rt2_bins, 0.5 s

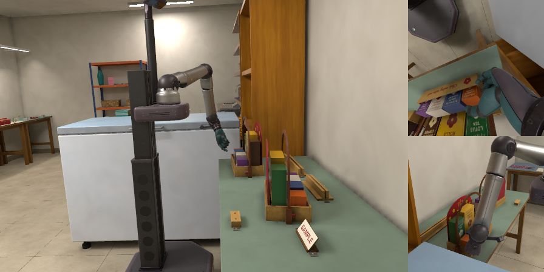R 356 319 118, 52 -80 -30, -1 35 -94, 41, tips 15 8 124, 15 85 126, 6 44 74, -10 41 65, -22 40 59. Base. Camera 387 -1607 523, -9 98 -17, 100 8 -5

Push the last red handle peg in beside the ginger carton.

0 112 116 147 128 128 128 148 128 128 128 128 127 127 128 128 128 128 127 129 129 127 129 128 128 128
